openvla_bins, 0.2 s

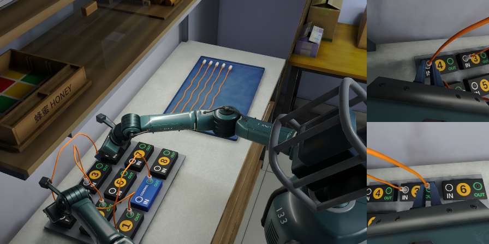R -292 112 1341, -61 49 62, 22 -65 73, 12. L -379 263 1167, -46 30 83, 68 -48 55, 13. Base. Camera 1882, 0 -76 -65

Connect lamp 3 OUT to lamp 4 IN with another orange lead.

127 136 135 128 128 128 0 127 132 139 128 128 128 0 128 128 128
